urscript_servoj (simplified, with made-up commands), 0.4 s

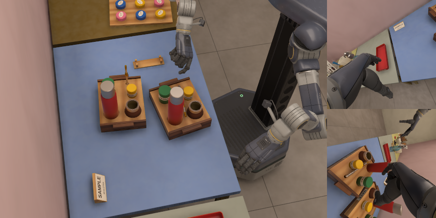R joints 40 72 -66 110 71 -71 -37, 492 -55 219, 54 -3 -84, 4 100 -1, 38, tips 16 12 114, 15 86 121, 7 43 74, -10 41 66, -22 39 59. L joints 65 68 -33 87 56 -103 -6, 485 461 262, 0 0 -100, -100 0 0, 96, tips 15 12 123, 21 -106 124, 4 -106 125, -13 -107 122, -28 -104 102. Torso joints 541. Base. Camera 1120 920 1657, -28 -47 -84, -87 49 1
right: servoj([0.7058, 1.2633, -1.1600, 1.9117, 1.2416, -1.2357, -0.6420])
right: rq_move(155)
right: set_thumb([0.016, 0.012, 0.114])
right: set_index([0.015, 0.086, 0.121])
right: set_middle([0.007, 0.043, 0.074])
right: set_ring([-0.010, 0.041, 0.066])
right: set_little([-0.022, 0.039, 0.059])
left: servoj([1.1362, 1.1884, -0.5678, 1.5164, 0.9764, -1.7956, -0.1057])
left: rq_move(0)
left: set_thumb([0.015, 0.012, 0.123])
left: set_index([0.021, -0.106, 0.124])
left: set_middle([0.004, -0.106, 0.125])
left: set_ring([-0.013, -0.107, 0.122])
left: set_little([-0.028, -0.104, 0.102])
set_torso([0.541])
set_base([0.000, 0.000, 0.0000])

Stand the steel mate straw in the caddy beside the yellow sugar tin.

right: servoj([0.5221, 1.3033, -1.2072, 1.7448, 0.9362, -1.3654, 0.0019])
right: rq_move(220)
right: set_thumb([0.017, 0.029, 0.106])
right: set_index([0.017, 0.067, 0.107])
right: set_middle([0.007, 0.044, 0.073])
right: set_ring([-0.010, 0.041, 0.065])
right: set_little([-0.021, 0.039, 0.059])
left: servoj([1.1375, 1.1853, -0.5683, 1.5183, 0.9759, -1.7946, -0.1066])
set_torso([0.542])
set_base([0.000, 0.000, -0.0001])
